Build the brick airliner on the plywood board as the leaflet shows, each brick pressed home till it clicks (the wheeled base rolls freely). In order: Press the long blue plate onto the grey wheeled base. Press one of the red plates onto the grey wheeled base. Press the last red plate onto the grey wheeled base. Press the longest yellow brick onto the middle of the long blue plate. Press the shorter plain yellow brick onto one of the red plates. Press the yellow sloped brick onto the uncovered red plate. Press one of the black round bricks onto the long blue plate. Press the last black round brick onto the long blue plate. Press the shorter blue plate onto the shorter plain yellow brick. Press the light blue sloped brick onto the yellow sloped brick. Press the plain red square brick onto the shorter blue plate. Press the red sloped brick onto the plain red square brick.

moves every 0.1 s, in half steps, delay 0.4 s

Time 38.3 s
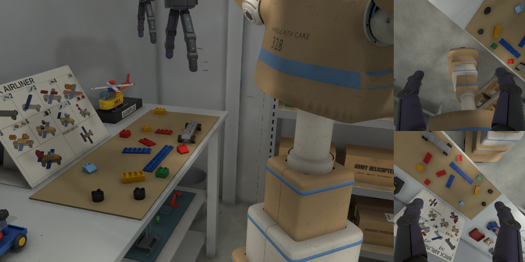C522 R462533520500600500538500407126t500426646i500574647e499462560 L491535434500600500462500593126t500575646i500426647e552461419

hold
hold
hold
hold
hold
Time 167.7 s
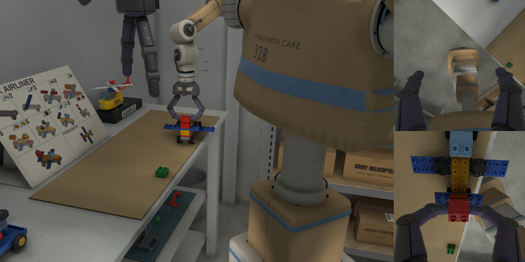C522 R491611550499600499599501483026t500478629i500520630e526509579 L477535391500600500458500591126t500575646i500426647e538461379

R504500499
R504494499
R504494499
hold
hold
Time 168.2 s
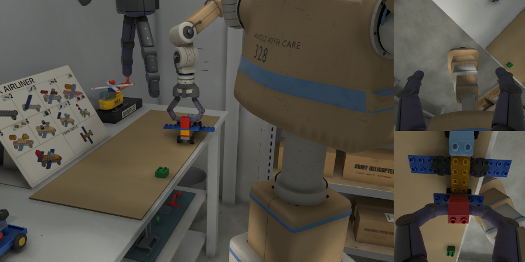C522 R491612551500600499599500483025t500478627i500520628e525510579 L477535391500600500458500591126t500575646i500426647e537461379

hold
hold
R501496498
hold
hold
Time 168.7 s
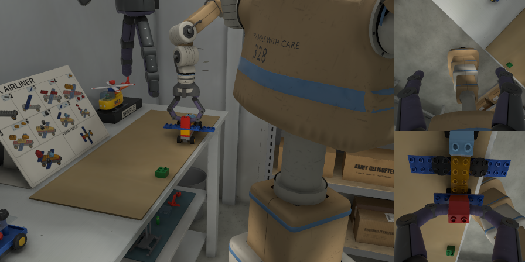C522 R491612551500600499599500483025t500478628i500520629e525510579 L477535391500600500458500591126t500575646i500426647e538461379

hold
R501494498t500508496i500485493
R501492498t500499500i500499500
R502492499t500498500i500502500
R502490499t500497500i500504500
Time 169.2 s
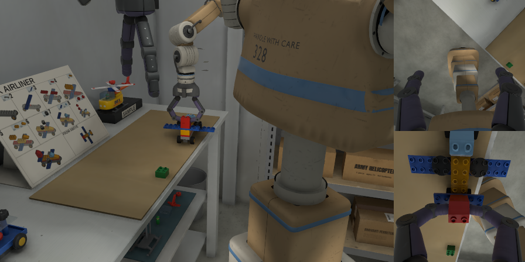C522 R491612550500600499599500483025t500478628i500520629e525510579 L477535391500600500458500591126t500575646i500426647e538461379

R504478501t500492500i500510500e513500501
R507464502t500490501i500510500e521496500
R518448512t500495501i500507500e541486499
R534440524e557466495
R549448536e572452489
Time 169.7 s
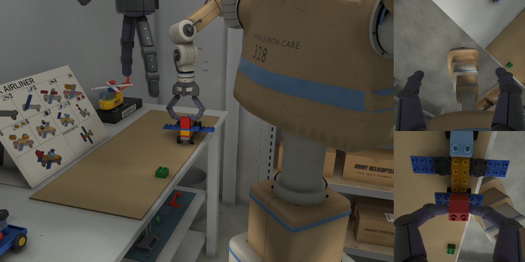C522 R491610550500600499599500483032t500475629i500523630e525509579 L477535391500600500458500591126t500575646i500426647e538461379

R556466545
R548480541
R537490529
R520496513
hold
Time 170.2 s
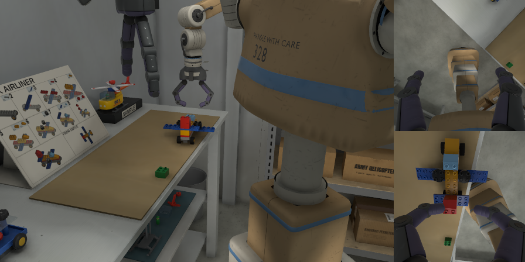C522 R499598556499600500599500483047t500468630i500531630e538503578 L477535391500600500458500591126t500575646i500426647e538461379

hold
hold
R499500496t500504500i500496500
R493502491
R486508487t500507500i500496500
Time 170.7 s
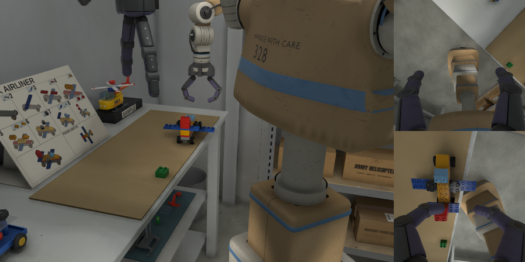C522 R504597562500600499599500483047t500468630i500531630e549499575 L477535391500600500458500591126t500575646i500426647e537461379

R480512481i500496500
R475514476t500504500i500496500
R472516473t500502500i500496500
R472516473t500502500i500496500
R472516474502500499500t500502500i500496501
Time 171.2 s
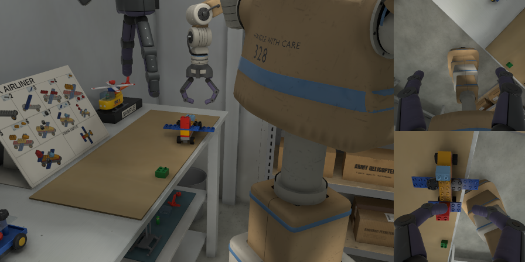C522 R502598560500600499599500483037t500474630i500527630e546500576 L477535391500600500458500591126t500575646i500426647e538461379

R475516476t500503500i500496501
R478514479t500503500i500495500
R485508483t500503500i500495500
R491504490t500503500i500495500
R496504495t500503500i500495500
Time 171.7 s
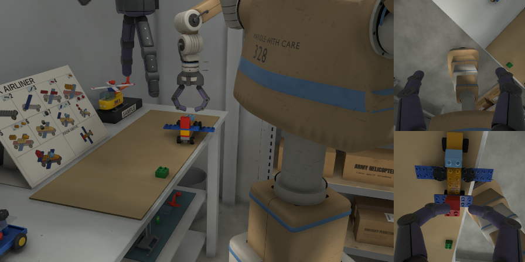C522 R494603553500600500599500483027t500478630i500522630e533504578 L477535391500600500458500591126t500575646i500426647e538461379

R501506498t500503500i500495500e496510501
R502506499t500503500i500495500
R502508499t500504500i500495500
R504510499i500495500
R502512499t500503501i500496501
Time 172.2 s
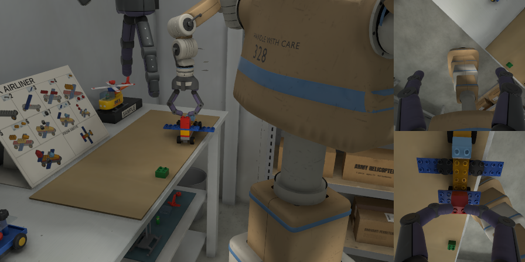C522 R491606550500600500599500483016t500482630i500515631e525506578 L477535391500600500458500591126t500575646i500426647e538461379

R502516499t500502501i500497501
R502518501t500502502i500497502
Rt500501503
hold
R504504501t500500504i500505504
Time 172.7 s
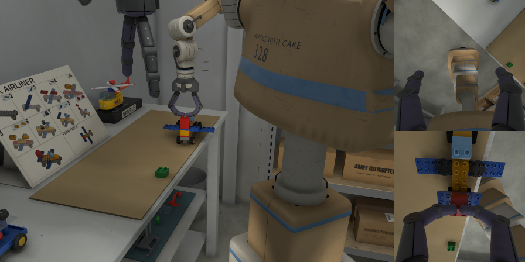C522 R491608550500600500599500483002t500489627i500507628e525507578 L477535391500600500458500591126t500575646i500426647e537461379

R504494501t500498504
R504484499t500502500i500495498
R504478499t500508495i500484490
R503482497t500514490i500476483
Rt500514491
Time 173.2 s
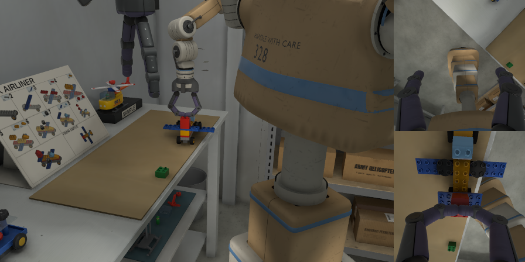C522 R491608550500600500599500483000t500492627i500505627e525507578 L477535391500600500458500591126t500575646i500426647e537461379

hold
Rt500514491i500478484
Ri500478483
hold
Rt500512492i500481486
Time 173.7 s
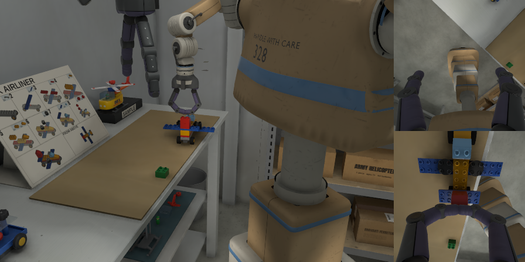C522 R491605550500600500599500483000t500493628i500503628e526506578 L477535391500600500458500591126t500575646i500426647e538461379

Rt500509494i500485489
R504486501t500503497i500493494
R507470504t500489501i500511500
R523456516t500477502i500528502
R539448529t500477501i500529503
R547450537t500484501e571452487
R552456540
R543468534t500498501i500503500
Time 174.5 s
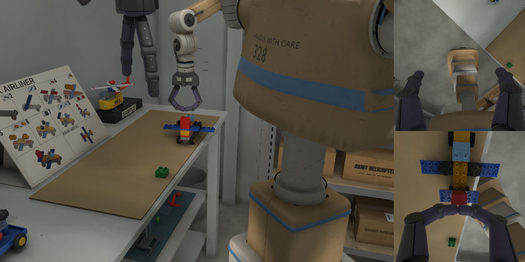C522 R491601551500600500599500483003t500487628i500507628e528505578 L477535391500600500458500591126t500575646i500426647e538461379

R530478525
R519486516t500501500
Ri500499500
Rt500501500
Rt500501500
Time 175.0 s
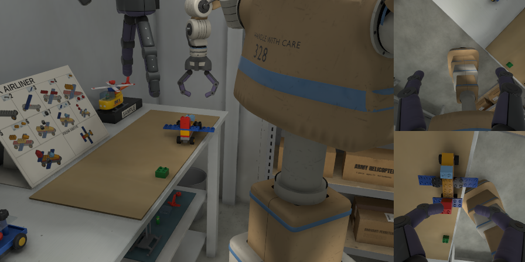C522 R502591561500600500599500483050t500466630i500532631e546495575 L477535391500600500458500591126t500575646i500426647e537461379

Rt500501500i500499500
hold
hold
R504498499
hold
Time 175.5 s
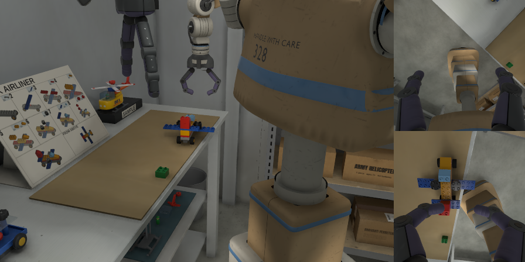C522 R504590562500600500599500483048t500468630i500532631e549494574 L477535391500600500458500591126t500575646i500426647e537461379

hold
R502498499
hold
hold
hold
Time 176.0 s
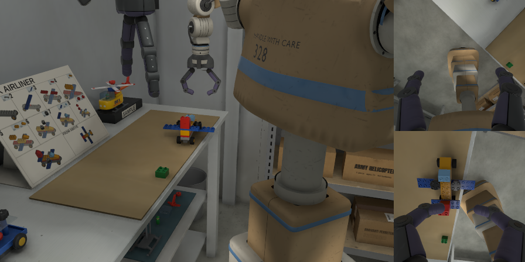C522 R504590562500600500599500483047t500468630i500531631e549494574 L477535391500600500458500591126t500575646i500426647e537461379

done
